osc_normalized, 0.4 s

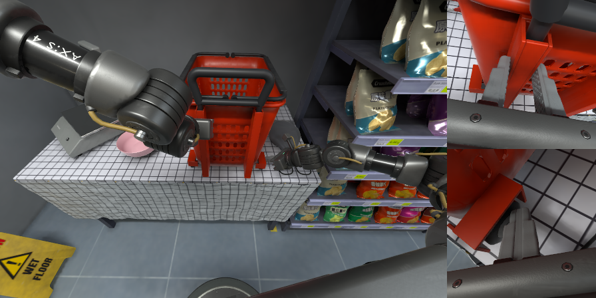R 580 -312 62, 63 40 -67, 51 -86 -3, 0. L 546 -33 326, 79 -31 -53, -34 -94 4, 27. Camera 130 -17 642, 68 -14 -72, -21 -98 0

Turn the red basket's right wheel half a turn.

[-0.145, 0.039, -0.035, 0.000, 0.000, 0.000, 1.00, 0.002, 0.000, 0.002, -0.020, 0.011, -0.003, 1.00]
